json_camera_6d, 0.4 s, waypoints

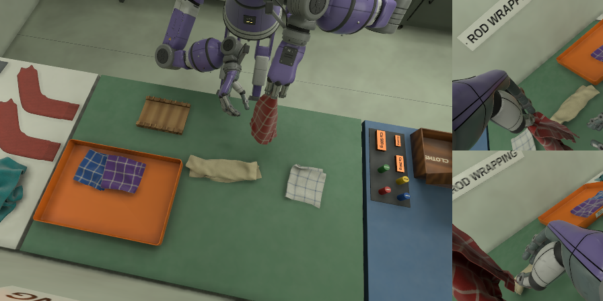R 55 -146 899, 55 82 16, -78 58 -25, 24, tips 15 27 125, 21 66 125, 4 67 125, -12 67 121. L 127 -168 701, -2 38 93, 33 -87 36, 0, tips 15 -42 123, 21 -55 125, 4 -53 124, -13 -49 122. Base. Camera 971, 2 -38 -93
{"right": {"position": [0.055, -0.146, 0.899], "rotation": [0.296, -0.014, -0.955, -0.778, 0.577, -0.250], "gripper": 0.024, "thumb": [0.015, 0.027, 0.125], "index": [0.021, 0.066, 0.125], "middle": [0.004, 0.067, 0.125], "ring": [-0.012, 0.067, 0.121]}, "left": {"position": [0.127, -0.168, 0.701], "rotation": [-0.945, -0.311, 0.105, 0.328, -0.873, 0.362], "gripper": 0.000, "thumb": [0.015, -0.042, 0.123], "index": [0.021, -0.055, 0.125], "middle": [0.004, -0.053, 0.124], "ring": [-0.013, -0.049, 0.122]}, "base": [0.000, 0.000, 0.000]}

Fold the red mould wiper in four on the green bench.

{"right": {"position": [0.058, -0.143, 0.900], "rotation": [0.223, -0.049, -0.974, -0.842, 0.493, -0.218], "gripper": 0.023, "thumb": [0.015, 0.028, 0.125], "index": [0.021, 0.066, 0.125], "middle": [0.004, 0.067, 0.125], "ring": [-0.012, 0.068, 0.121]}, "left": {"position": [0.123, -0.167, 0.700], "rotation": [-0.970, -0.234, 0.073, 0.244, -0.896, 0.370], "gripper": 0.000, "thumb": [0.016, -0.049, 0.121], "index": [0.021, -0.047, 0.122], "middle": [0.004, -0.053, 0.124], "ring": [-0.013, -0.049, 0.122]}, "base": [0.000, 0.000, 0.000]}
